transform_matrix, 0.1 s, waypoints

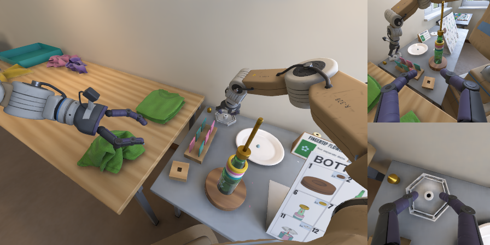R 595 -459 47, 41 -27 -87, -55 -83 0, 44, tips 0 -30 146, 0 30 147. L 396 -6 283, -25 -85 -47, -96 29 -1, 48, tips 0 32 146, 0 -32 146. Base. Head -20 45. Camera 109 -29 580, 66 -24 -71, -34 -94 0
right matrix: 0.723 -0.553 0.414 0.595 -0.480 -0.833 -0.274 -0.459 0.496 -0.001 -0.868 0.047; gripper: 0.044; thumb: 0.000 -0.030 0.146; index: 0.000 0.030 0.147
left matrix: -0.142 -0.958 -0.251 0.396 -0.445 0.288 -0.848 -0.006 0.884 -0.009 -0.467 0.283; gripper: 0.048; thumb: 0.000 0.032 0.146; index: 0.000 -0.032 0.146
base: 0.000 0.000 0.000
head: -0.348 0.784

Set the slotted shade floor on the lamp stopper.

right matrix: 0.722 -0.552 0.417 0.595 -0.480 -0.834 -0.273 -0.459 0.498 -0.003 -0.867 0.029; gripper: 0.043
left matrix: -0.138 -0.958 -0.253 0.395 -0.454 0.288 -0.843 -0.005 0.880 -0.002 -0.475 0.284; gripper: 0.049
head: -0.345 0.784
